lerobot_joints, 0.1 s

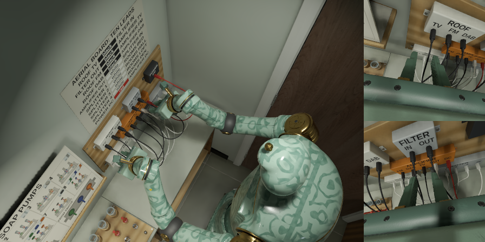R joints 56 -3 -20 101 55 -135 76, 599 -99 428, 70 9 -71, 1 -99 -11, 28. L joints 55 8 -21 106 62 -132 78, 598 149 424, 72 -8 -69, 0 -99 12, 28. Torso joints 396. Base. Camera 191 357 1593, 22 -36 -91, -87 -49 -2
{"right_j1.pos": 55.9, "right_j2.pos": -2.8, "right_j3.pos": -20.3, "right_j4.pos": 101.2, "right_j5.pos": 55.2, "right_j6.pos": -135.3, "right_j7.pos": 76.3, "right_grip.pos": 26, "left_j1.pos": 54.9, "left_j2.pos": 7.9, "left_j3.pos": -21.2, "left_j4.pos": 105.8, "left_j5.pos": 61.7, "left_j6.pos": -132.0, "left_j7.pos": 77.8, "left_grip.pos": 26, "t1.pos": 396.0, "forward.pos": 0.0, "left.pos": 0.0, "turn_left.pos": 0.0}

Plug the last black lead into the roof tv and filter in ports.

{"right_j1.pos": 51.7, "right_j2.pos": -1.9, "right_j3.pos": -12.5, "right_j4.pos": 109.3, "right_j5.pos": 60.4, "right_j6.pos": -143.0, "right_j7.pos": 78.7, "right_grip.pos": 26, "left_j1.pos": 50.6, "left_j2.pos": 8.1, "left_j3.pos": -18.0, "left_j4.pos": 112.2, "left_j5.pos": 63.8, "left_j6.pos": -136.4, "left_j7.pos": 83.1, "left_grip.pos": 26, "t1.pos": 396.6, "forward.pos": 0.1, "left.pos": 0.0, "turn_left.pos": 0.0}
